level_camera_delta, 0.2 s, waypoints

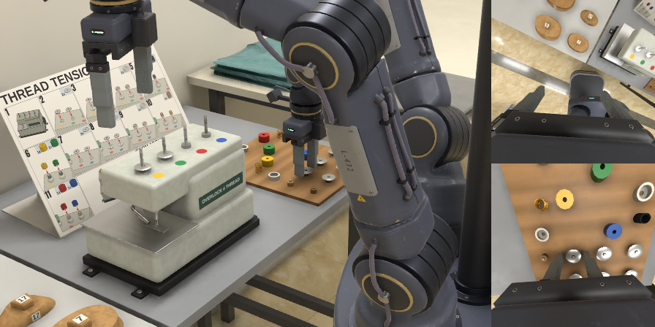R 105 779 1594, 0 100 0, 60 0 80, 40. L -165 378 983, 0 100 0, 28 0 96, 110. Base. Camera 808, -1 43 90, 100 3 0

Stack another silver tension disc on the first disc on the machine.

R500500500500500500481 L500500500
